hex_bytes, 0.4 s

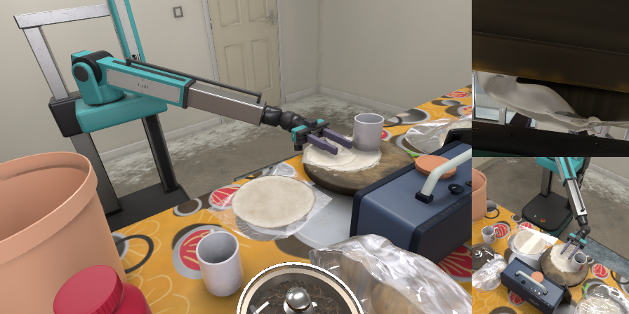R 270 436 753, 45 1 -89, 89 0 45, 48. Camera 1246, -6 50 87, 99 12 0

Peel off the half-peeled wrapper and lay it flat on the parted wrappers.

7FA80980A7D57FB7FC8BE
